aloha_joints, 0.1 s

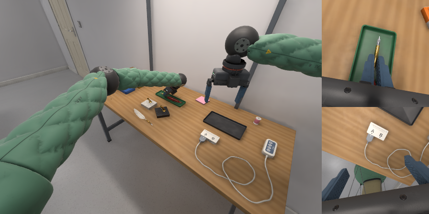R joints 100 56 -84 126 -78 98 -109, 604 -217 282, 0 0 -100, 0 -100 0, 110. L joints 90 5 -112 56 64 -81 109, 1045 17 21, 40 47 -79, 77 -64 0, 7. Torso joints 612. Camera 152 1 584, 79 5 -61, 5 -100 0
[1.567, 0.092, -1.956, 0.981, 1.119, -1.406, 1.901, 0.06, 1.741, 0.975, -1.471, 2.201, -1.360, 1.707, -1.897, 1.00, 0.612]

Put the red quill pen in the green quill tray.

[1.567, 0.092, -1.956, 0.980, 1.119, -1.407, 1.899, 0.18, 1.741, 0.975, -1.471, 2.201, -1.360, 1.707, -1.897, 1.00, 0.612]
